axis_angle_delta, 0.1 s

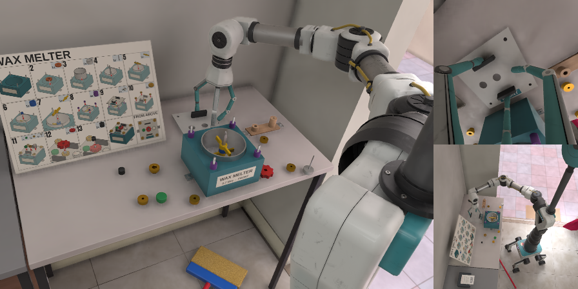R 611 -414 24, 0 0 -100, -99 -11 0, 89, tips 0 -65 199, 18 10 196, -56 37 199. Base. Camera 0 390 753, 45 -63 -64, -74 -66 13

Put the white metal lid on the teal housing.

position: 0.1 0.1 5.2; rotation: 0.57 -0.73 -0.38 0.3; gripper: 7.4; thumb: 0.1 2.4 -0.1; index: 0.0 0.0 0.0; middle: 2.3 -3.3 -0.3
base: 0.0 0.0 0.0
